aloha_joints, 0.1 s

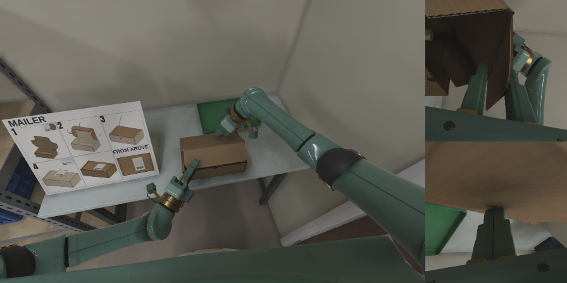R joints 45 15 -45 64 84 -82 -1, 543 -71 132, 13 49 -86, -79 58 21, 0. L joints 24 30 -84 89 -88 -56 53, 400 20 160, 80 -58 13, -18 -2 98, 20. Torso joints 465. Base. Camera 103 -7 693, 58 -6 -81, -10 -100 0
[0.412, 0.521, -1.460, 1.552, -1.527, -0.974, 0.931, 0.18, 0.787, 0.257, -0.781, 1.115, 1.465, -1.433, -0.025, 0.00, 0.465, 0.000, 0.000, 0.000]

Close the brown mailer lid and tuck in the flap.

[0.412, 0.523, -1.459, 1.557, -1.524, -0.970, 0.924, 0.18, 0.785, 0.257, -0.782, 1.116, 1.465, -1.433, -0.025, 0.04, 0.465, 0.000, 0.000, 0.000]
